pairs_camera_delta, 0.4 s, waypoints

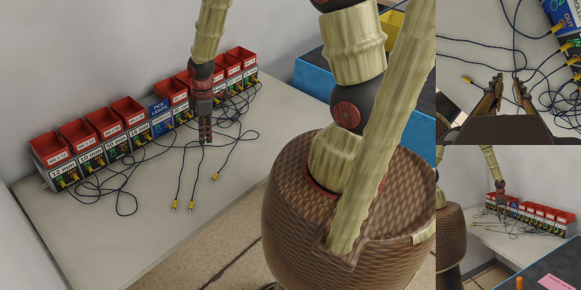R -46 -36 1228, 2 73 68, -17 -67 72, 26. Base. Camera 883, -2 -74 -68

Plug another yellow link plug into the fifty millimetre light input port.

position x=+35 y=+67 z=-67 rotation rx=-1.2 ry=-28.4 rz=-26.5 | base forward=+0 left=+0 turn_left=+0.0
